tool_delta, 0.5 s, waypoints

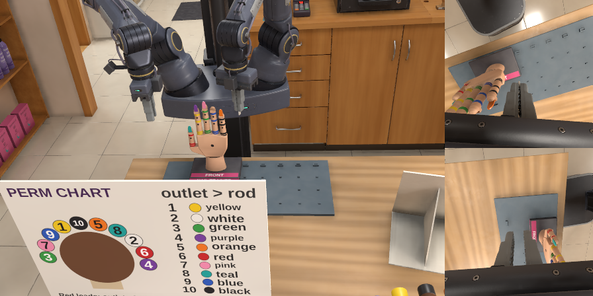R -257 645 1092, 1 100 0, 10 0 100, 14. L -14 686 1168, 0 100 0, 86 0 -50, 1. Camera 1737, -5 58 81, 100 9 0

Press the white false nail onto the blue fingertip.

R500500500 L463447439500500613499
